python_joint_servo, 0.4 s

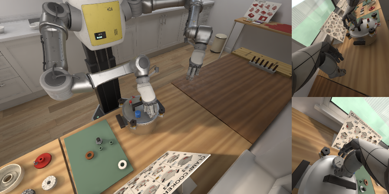R joints 61 33 -74 112 31 -99 104, 624 -47 168, 0 0 -100, 95 -31 0, 50, tips 13 18 134, 25 84 135, 7 84 135, -11 43 71. L joints 72 80 -82 118 90 -35 -2, 603 272 231, 0 0 -100, -57 82 0, 32, tips 15 -27 135, 26 -74 136, 7 -75 136, -11 -43 71. Torso joints 801. Base. Camera 956 -342 703, -55 44 -71, 61 79 2
right.servo_j([1.068, 0.575, -1.295, 1.953, 0.536, -1.731, 1.819])
right.gripper.move(0.050)
right.move_thumb(0.013, 0.018, 0.134)
right.move_index(0.025, 0.084, 0.135)
right.move_middle(0.007, 0.084, 0.135)
right.move_ring(-0.011, 0.043, 0.071)
left.servo_j([1.249, 1.394, -1.439, 2.067, 1.566, -0.609, -0.036])
left.gripper.move(0.032)
left.move_thumb(0.015, -0.027, 0.135)
left.move_index(0.026, -0.074, 0.136)
left.move_middle(0.007, -0.075, 0.136)
left.move_ring(-0.011, -0.043, 0.071)
torso.move(0.801)
base.move(0.000, 0.000, 0.000)

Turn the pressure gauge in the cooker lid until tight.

right.servo_j([1.108, 0.806, -1.371, 2.001, 0.662, -1.034, 1.075])
right.move_index(0.025, 0.085, 0.135)
left.servo_j([1.248, 1.393, -1.439, 2.065, 1.568, -0.608, -0.040])
left.move_thumb(0.014, -0.027, 0.134)
left.move_middle(0.007, -0.075, 0.135)
